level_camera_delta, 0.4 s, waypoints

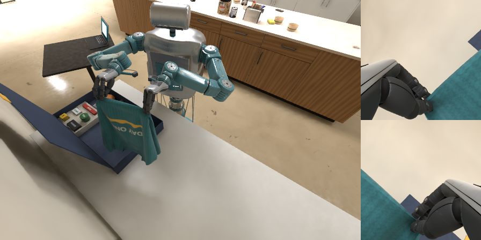R -338 504 525, -26 67 -70, -23 -74 -63, 0, tips 12 36 125, 21 51 126, 3 52 126. L -131 504 449, -25 67 -70, 22 74 63, 0, tips 15 -35 125, 22 -49 125, 3 -49 127. Base. Camera 980, 1 78 62, 100 -1 0

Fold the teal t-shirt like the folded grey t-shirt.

R500500500500500500500t506530487i498480490m501489494 L500500500500500500500t504467486i496518491m502512493 B474472388
